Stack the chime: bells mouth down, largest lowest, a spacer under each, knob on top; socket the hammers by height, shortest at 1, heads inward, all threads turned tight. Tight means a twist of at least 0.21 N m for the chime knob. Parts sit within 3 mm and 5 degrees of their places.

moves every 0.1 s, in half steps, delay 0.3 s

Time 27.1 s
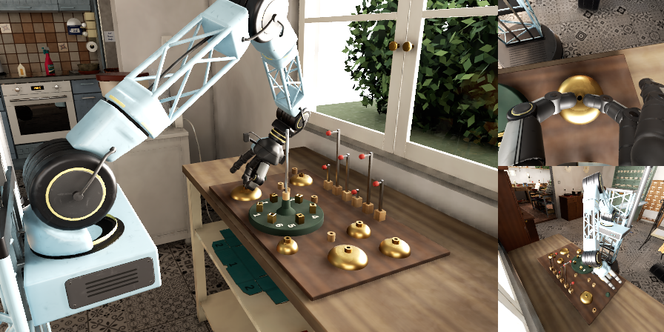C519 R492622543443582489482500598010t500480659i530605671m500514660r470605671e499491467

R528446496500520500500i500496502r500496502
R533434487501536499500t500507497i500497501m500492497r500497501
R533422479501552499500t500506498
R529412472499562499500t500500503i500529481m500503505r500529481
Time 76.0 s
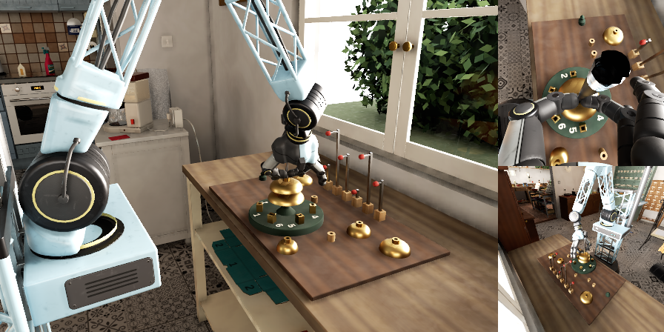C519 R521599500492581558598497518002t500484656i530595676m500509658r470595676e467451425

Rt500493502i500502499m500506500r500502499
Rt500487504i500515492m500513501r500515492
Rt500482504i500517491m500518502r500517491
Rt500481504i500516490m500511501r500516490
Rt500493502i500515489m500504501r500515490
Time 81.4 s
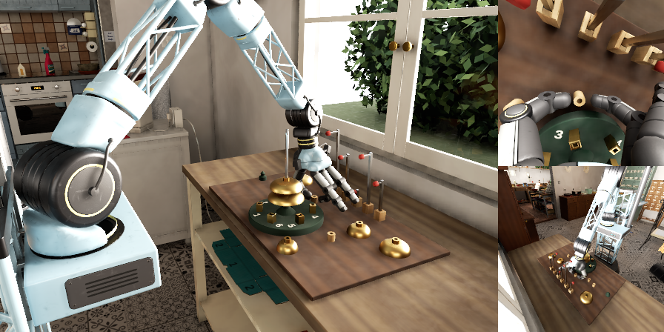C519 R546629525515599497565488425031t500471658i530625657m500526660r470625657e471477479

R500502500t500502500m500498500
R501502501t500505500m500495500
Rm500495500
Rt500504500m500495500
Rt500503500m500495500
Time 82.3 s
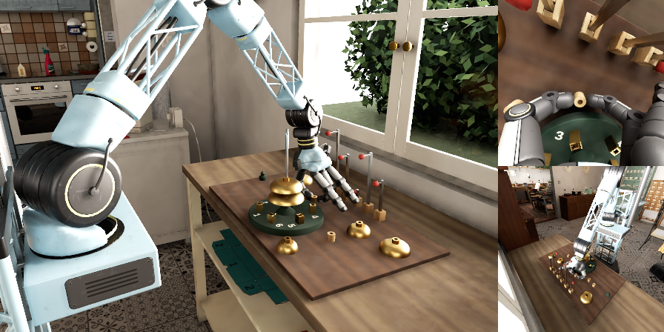C519 R546629525515599497565488425017t500477658i530625657m500518660r470625657e472478479

Rt500507495i500493506m500486491r500494505
R499496499t500511492i500492506m500480487r500493506
R494488495t500511493i500492506m500482489r500492506
R487476491499500501500t500512494i500492506m500481490r500492506
R477470492496498504500i500492505r500492506
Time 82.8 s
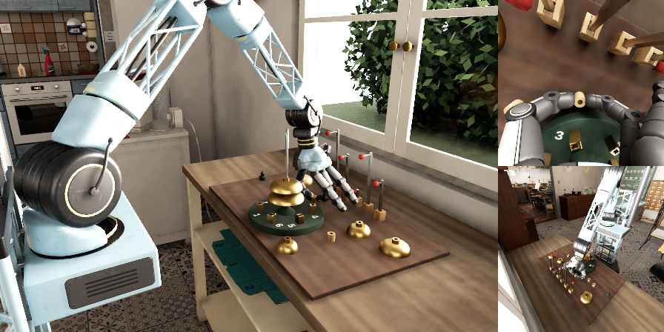C519 R546629525515599497565488425013t500479657i530620661m500515659r470621660e471477479

R469468501492492509500i500492505r500492505
R465466508491486513500i500492505r500492505
R464460516488482516500i500492505r500492505
R468450508489476515500i500492504r500492505
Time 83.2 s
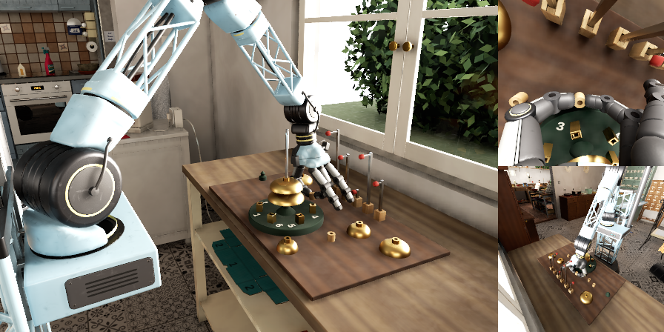C519 R543624524513599495566488426012t500479657i530610668m500515659r470612668e469474477

R472432498491470510500i500492504
R477414481495466506500i500493504
R478400471497466503500
R480396468500466503500
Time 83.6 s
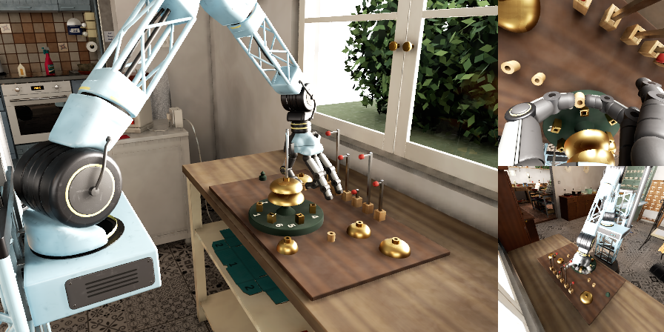C519 R536616526505599489577489437012t500479657i530600673m500515659r470602674e466470474

R480394468500464503500
R482392464500464503500
R480392465499464501500
R482392464499464501500
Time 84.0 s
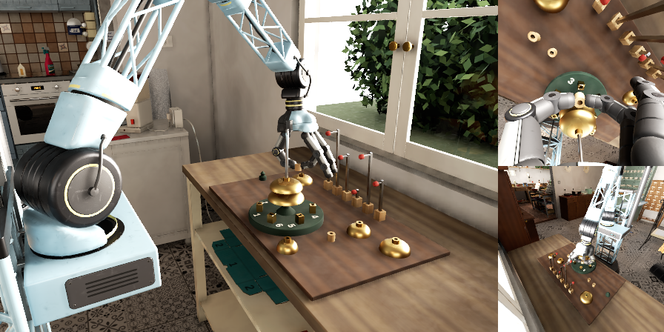C519 R531596520506599490590490458012t500479657i530595676m500515659r470600675e459458460

R483392465500464503500
R484402464503464503500
R486420460506466503500
R490448455509466502500
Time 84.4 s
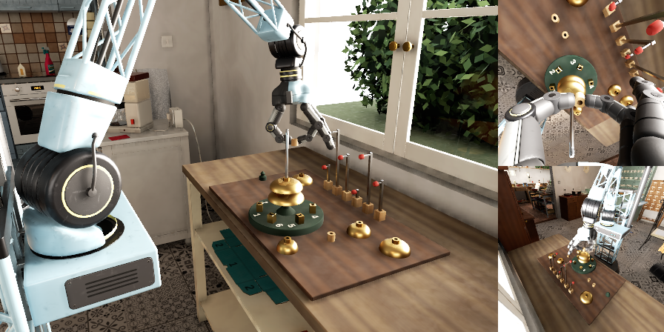C519 R528577514508599492597490479012t500479657i530595677m500515659r470599675e452451449

R497478451514468505500
R500496453517474505500
R501504463514482505500
R501504479509490502500
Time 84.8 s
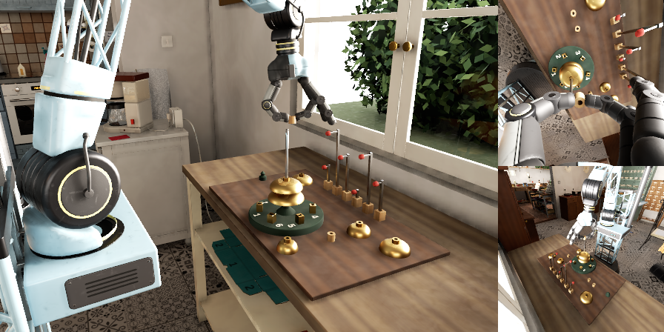C519 R525560505508600499599492506012t500479657i530595677m500515659r470599675e442444432

R501504490503494503500
R500502494
hold
hold
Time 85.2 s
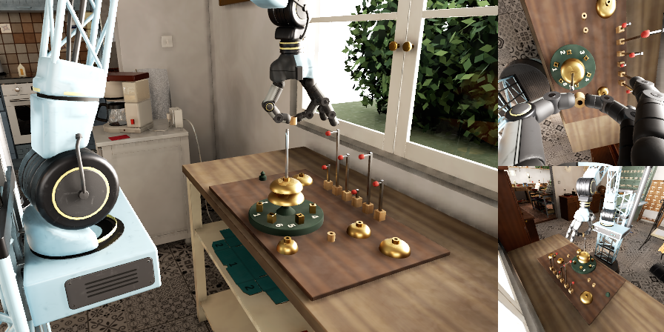C519 R525560499505599509598493517012t500479657i530595677m500515659r470599675e440443427

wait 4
Rm500482491
hold
hold
R494500503
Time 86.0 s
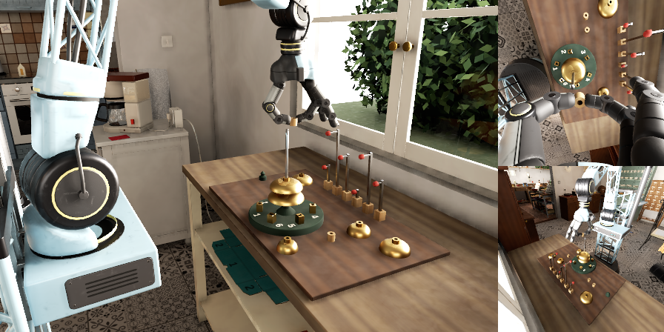C519 R525560499504600509598494518012t500479657i530595677m500515659r470599675e440443427

R488502508
R482504511503500500500
R483506509
R486510506
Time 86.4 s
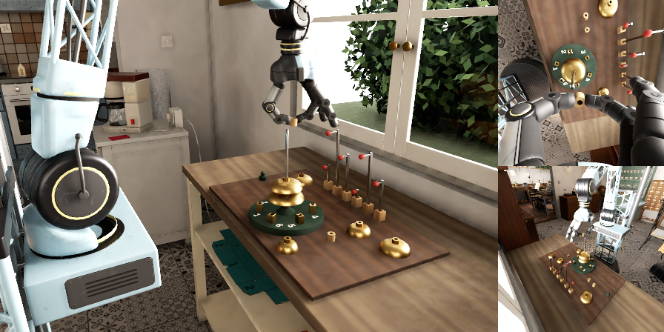C519 R524561499504600509598494518012t500479657i530595677m500515659r470599675e440443427

R492514503
R497514503
R499510501
R499506501
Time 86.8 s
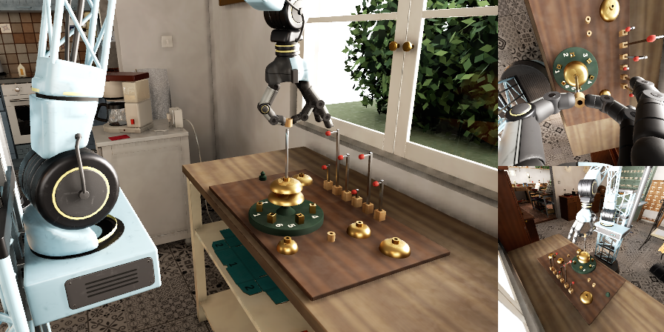C519 R521562501504599510598494518012t500479657i530595677m500515659r470599675e439442427

hold
R501502499
hold
hold
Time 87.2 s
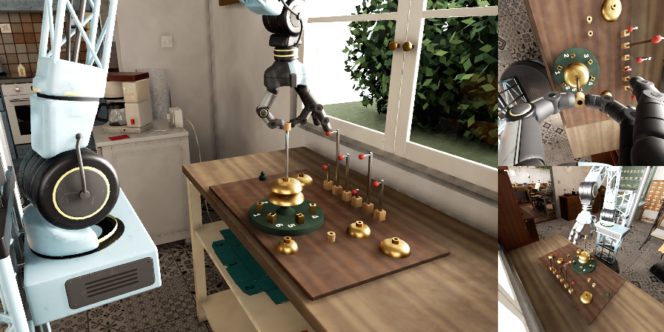C519 R521564501504599510598494518012t500479657i530595677m500515659r470599675e440443427

hold
R500504500
R500510500
R500524500504498501500
R500536500510498501500
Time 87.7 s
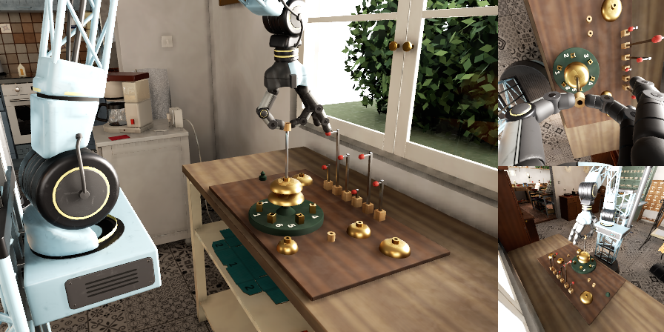C519 R521565501504599510598494518012t500479657i530595677m500515659r470599675e440443428

R499546499519498503500
R499548499527498506500
R499548499534498507500
R499548499539498508500
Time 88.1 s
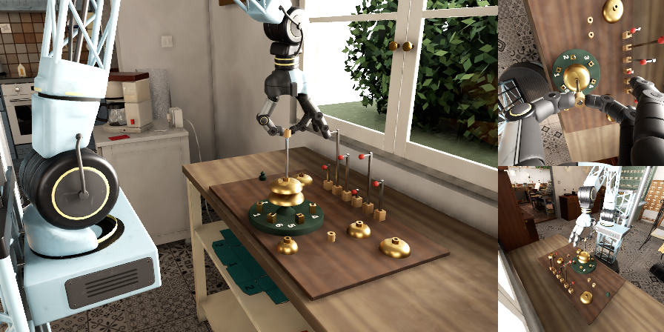C519 R521570501504599514598494519012t500479657i530595677m500515659r470599675e441443428

R499546499540498507500
R501548499537498507500
R501556499531500504500
R500562500523500505500
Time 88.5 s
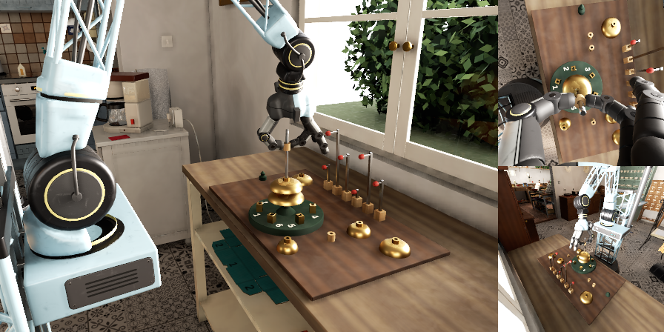C519 R521580502498592540598494519012t500480657i530595677m500515659r470599675e447444425

R500558500514500502500
R500548500509500502500
R500536500
R500524500
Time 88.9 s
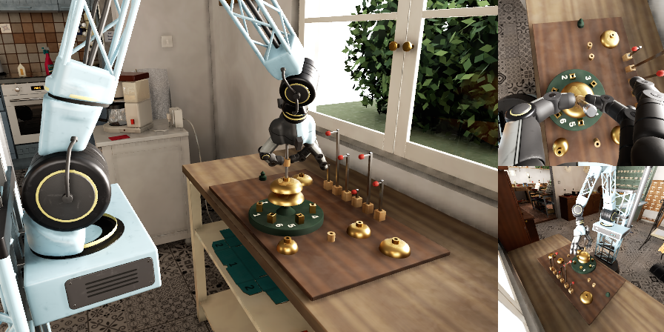C519 R521592502495584554598494518012t500480657i530595677m500515660r470599675e458447425

R500512500
R500506500
hold
hold
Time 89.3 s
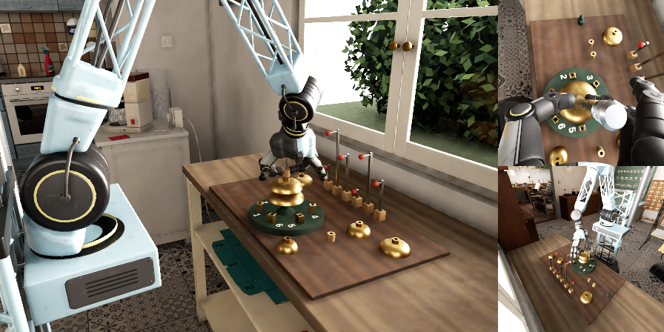C519 R521597502495583556598494518012t500480657i530595677m500515660r470599675e463449425

R500502500
hold
hold
hold
R500500500t500506497m500490495
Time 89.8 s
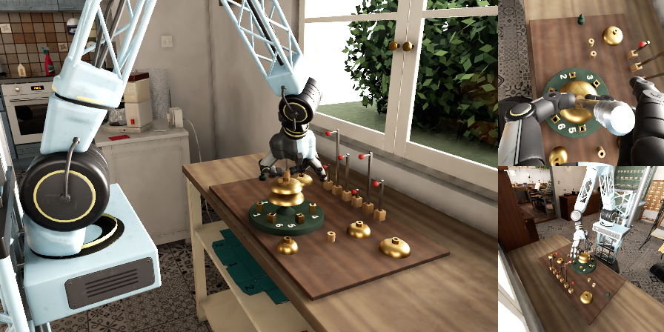C519 R521597502495583556598494518012t500480657i530595677m500515660r470599675e464449425

R500500497t500499500m500499500
Rm500500501
Rm500500499
R500500500t500499500m500500499
Rm500500499
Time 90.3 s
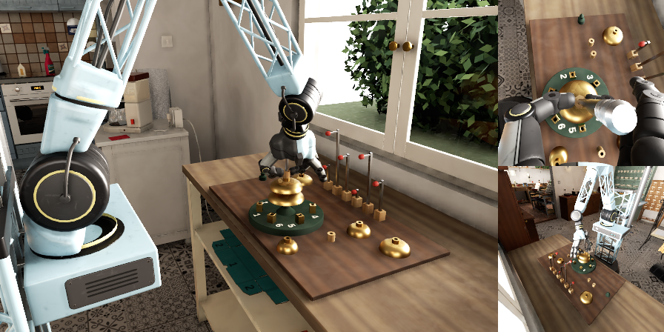C519 R521597502495583556598494518015t500478657i530595677m500516661r470599675e464449425

Rt500495500i500502499m500504499r500502499
Rt500491500i500516491m500510499r500513492
Ri500519489m500510500r500514491
Rt500497501i500519488m500506501r500514491
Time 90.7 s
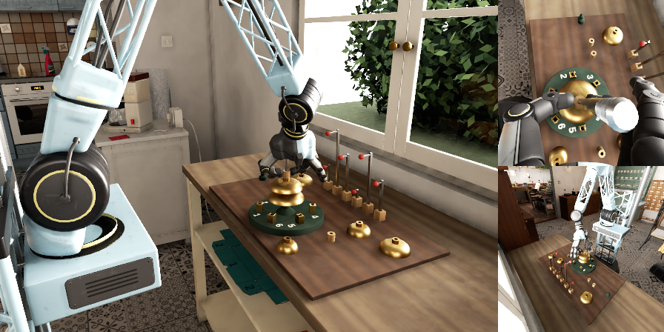C519 R521597502495583556598494518018t500476657i530595677m500518660r470600675e464449425

Rt500501501i500515489m500501501r500512490
R501498499t500506500i500512490m500496500r500512490
R501494496t500504500i500507494m500498499r500508493
R502484489500498500500t500507498i500500501m500493497r500501500
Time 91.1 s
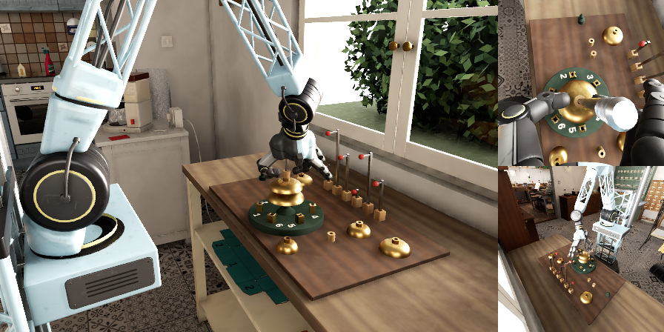C519 R521597502495583556598494518033t500470658i530617663m500527660r470616664e464449425

R505472474t500502500i500502499m500498500r500502499
R507454469500494500500t500500499i500501500m500497499r500500501
R507432471500488500500t500504498i500496503m500491497r500497502
R508412483499482501500t500500501i500500499m500500501r500501499
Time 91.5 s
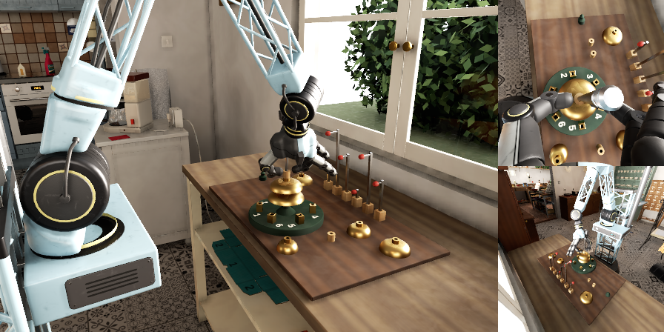C519 R521595499494583556598494519022t500476657i530623659m500521659r470623658e461448424

R508398491499476501500t500502500i500501499m500498500r500501500
R510394498499474501500t500499502i500503497m500505503r500503498
R510394504499472501500t500499501i500503497
R509410522497470503500i500505496m500503501
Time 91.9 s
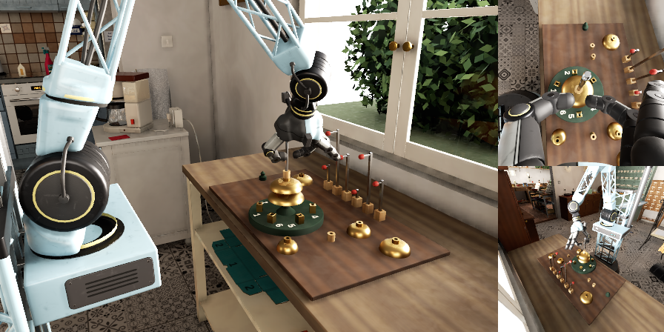C519 R523578495488583555595494529018t500477657i530619662m500518659r470624658e452445420

R508436548496468502500i500505496
R509468576494468500500i500505496
R510492596493468499500i500505496
R507506607493466496500
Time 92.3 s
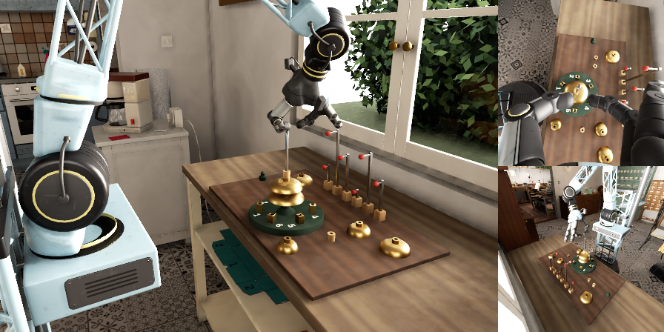C519 R524560499477584550588495548021t500477658i530620661m500521660r470624657e451444420

R507512613493466496500
R506514614494466495500
R509516614494466495500
R509520611495468493500
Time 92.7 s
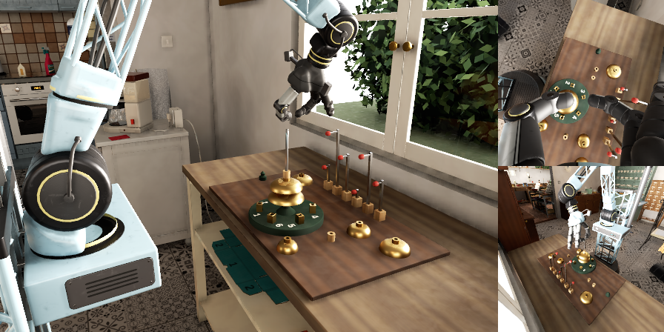C519 R526560519468587538574497567022t500476658i530624657m500522660r470625657e463450431

R510526607495468493500
R515542593495470493500
R523562576498474496500
R529580560499476499500
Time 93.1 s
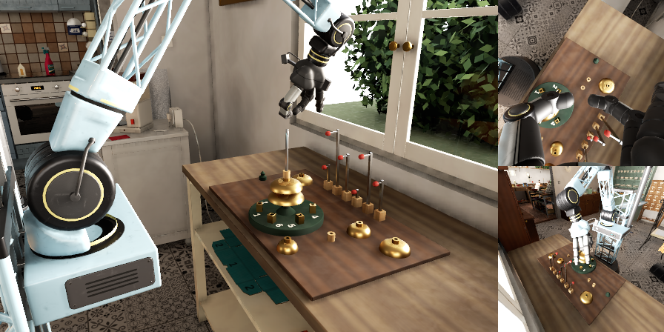C519 R527564541464590526556498583022t500476658i530625657m500522660r470625657e476461447

R532590551500478500500
R533598547500478500500
R533600544501478499500
R533600541500478497500
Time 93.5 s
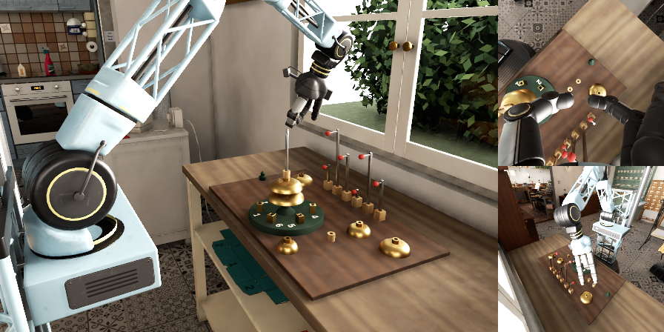C519 R533579554461590518540499592022t500476658i530625657m500522660r470625657e488476461

R534602542499478499500
R534598540500480500500
R531590537500482500500
R524568527501486499500
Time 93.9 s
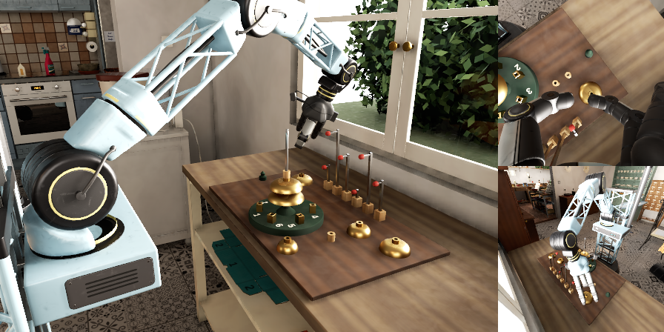C519 R539599563459591510524500597022t500476658i530625657m500522660r470625657e498495473

R515546519500490497500
R509524508
R504510504501498499500
R501504501
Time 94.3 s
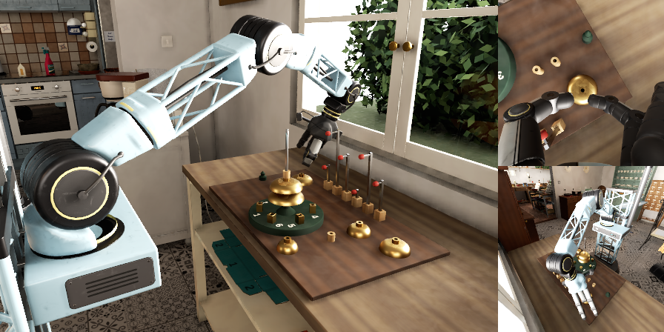C519 R545614569458590506514500599022t500476658i530625657m500522660r470625657e504513481

hold
hold
hold
R500500500
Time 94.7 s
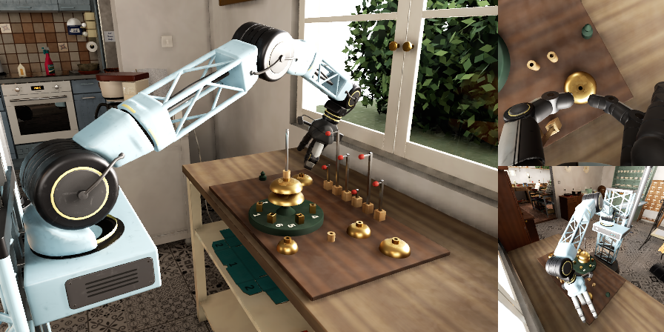C519 R545615569458591506513500599022t500476658i530625657m500522660r470625657e504514482

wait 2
R494508500
R490518502
R485528502
R483530504
R486526503
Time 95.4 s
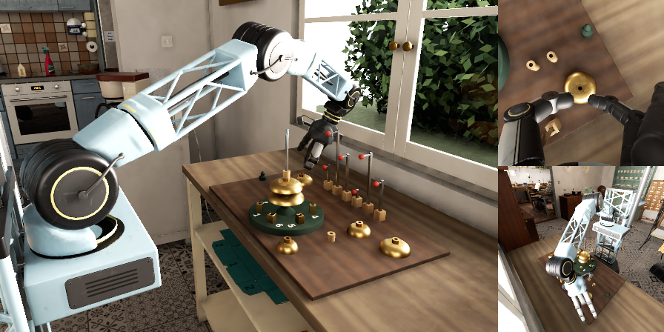C519 R544616569458591506513500599022t500476658i530625657m500522660r470625657e504514482

R490518502
R497510500
hold
hold
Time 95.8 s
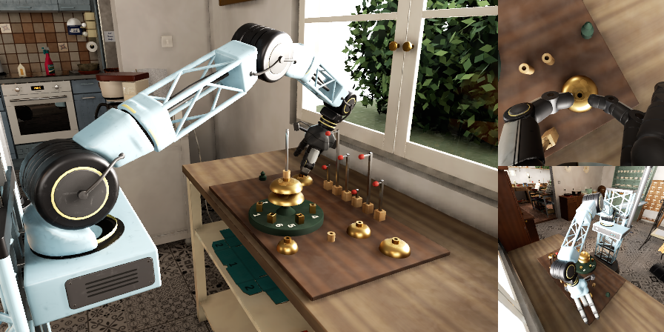C519 R541622570458591506513500599022t500476658i530625657m500522660r470625657e504515483

R500500500
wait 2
Rt500504500m500497500
R500502500t500505500m500495500
Rt500505500
Rt500504500m500495500
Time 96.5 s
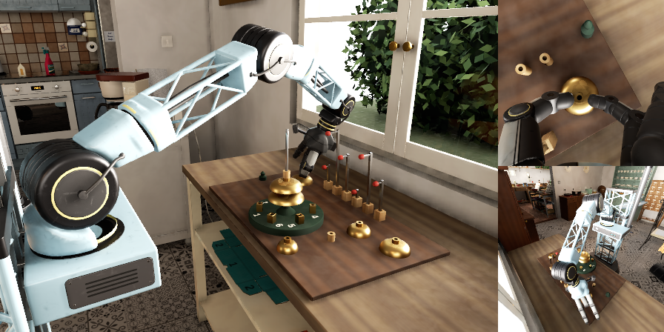C519 R541623570458591506513500599021t500477658i530625657m500521660r470625657e504515483

Rt500498500m500495500
Rm500495500
Rt500499500m500499500
Rt500503498i500498501m500498498r500499501
